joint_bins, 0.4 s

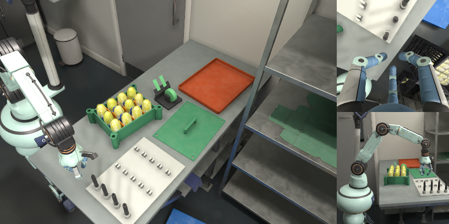R joints 10 22 87 1 63 79, 514 -87 214, 0 0 -100, 2 -100 0, 31, tips 0 -24 147, 21 12 147, -20 12 146. Torso joints 281. Base. Camera 1125 -289 1152, -42 53 -74, 78 62 1

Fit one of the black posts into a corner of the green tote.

115 137 129 126 118 142 57 128 128 128 128 128 128 128 128 128 128 128 128 128
